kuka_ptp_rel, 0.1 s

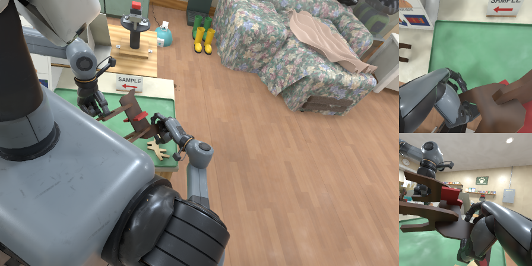R joints 14 14 -33 65 -66 48 103, 488 82 106, -13 74 -66, 56 60 57, 20, tips 15 20 108, 26 73 108, 6 40 68, -13 38 63. L joints 15 81 -37 114 -96 71 -64, 381 219 161, -12 -73 -68, -2 -68 73, 6, tips 17 -28 107, 25 -63 109, 6 -37 71, -13 -35 65. Torso joints 758. Base. Camera -33 -210 872, 63 14 -77, 48 -84 24

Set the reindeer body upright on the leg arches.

R: PTP_REL {A1 0.03, A2 -0.02, A3 0.01, A4 -0.07, A5 0.02, A6 0.02, A7 -0.02}
R: GRIP(5.6)
L: PTP_REL {A1 0.56, A2 -0.59, A3 -0.18, A4 -0.67, A5 -0.11, A6 0.42, A7 -0.16}
L: GRIP(0.0)
